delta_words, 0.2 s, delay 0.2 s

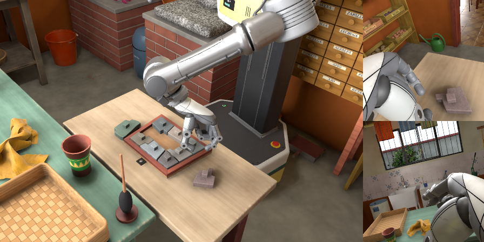R -139 356 1104, 10 51 -85, -86 -39 -33, 104, tips 9 -10 133, 25 112 135, 7 113 135, -11 113 131. L 75 619 647, 2 95 -31, -100 -1 -7, 13, tips 16 -30 123, 18 -71 123, 7 -46 80, -11 -43 71. Camera 1365, 3 63 78, 100 -4 0

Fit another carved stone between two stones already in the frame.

R tipaway 0 L right 17 down 13 near 32 tipaway 2 cw 13 tipright 1 open 1t500500500i500499501m500500500r500500499
